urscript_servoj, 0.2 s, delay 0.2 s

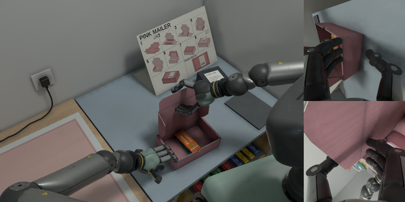R joints 94 48 -113 113 -15 -12 -62, 605 -39 226, 50 65 -57, -66 -14 -73, 49, tips 0 -34 145, 23 33 147, 0 33 147, -23 32 147. L joints 69 53 -109 108 -17 5 53, 464 62 54, 14 -75 -64, -9 64 -76, 48, tips 0 33 145, 23 -33 147, 0 -32 146, -23 -32 146. Torso joints 778. Base. Camera -78 323 1059, 63 -23 -74, -35 -94 0
servoj([1.6406, 0.8428, -1.9701, 1.9683, -0.2671, -0.2031, -1.0783]) # right
rq_move(156) # right
set_thumb([0.000, -0.034, 0.145]) # right
set_index([0.023, 0.033, 0.147]) # right
set_middle([0.000, 0.033, 0.147]) # right
set_ring([-0.023, 0.032, 0.147]) # right
servoj([1.2124, 0.9220, -1.8995, 1.8855, -0.2949, 0.0955, 0.9331]) # left
rq_move(158) # left
set_thumb([0.000, 0.033, 0.145]) # left
set_index([0.023, -0.033, 0.147]) # left
set_middle([0.000, -0.032, 0.146]) # left
set_ring([-0.023, -0.032, 0.146]) # left
set_torso([0.778])
set_base([0.000, 0.000, 0.0000])

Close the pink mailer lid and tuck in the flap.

servoj([1.3795, 0.8622, -2.0479, 1.9561, 0.3723, -0.3127, -1.6844]) # right
rq_move(155) # right
set_thumb([0.000, -0.035, 0.145]) # right
set_index([0.023, 0.032, 0.147]) # right
servoj([1.2055, 0.8884, -1.9054, 1.8604, -0.3327, 0.0494, 0.9465]) # left
rq_move(189) # left
set_thumb([0.000, 0.034, 0.145]) # left
set_index([0.023, -0.011, 0.143]) # left
set_middle([0.000, -0.017, 0.144]) # left
set_ring([-0.023, -0.025, 0.146]) # left
set_torso([0.777])
set_base([0.000, 0.000, 0.0001])
